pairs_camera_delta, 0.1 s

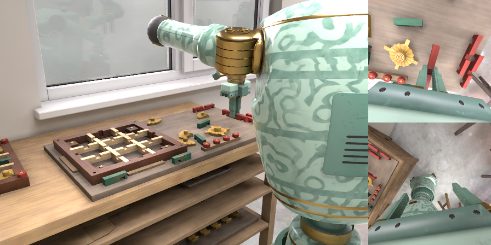R 542 -215 1019, 1 94 33, 100 -1 -3, 110. L 188 -33 1184, 1 94 34, 78 -22 58, 13. Base. Camera 438, -1 -94 -33

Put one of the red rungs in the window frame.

R: position x=-1 y=+0 z=-1 rotation rx=+0.0 ry=+0.0 rz=-0.1 | L: position x=-51 y=-4 z=-24 rotation rx=-0.6 ry=-0.2 rz=+0.4 grip=-13 | base forward=+0 left=+0 turn_left=+0.0
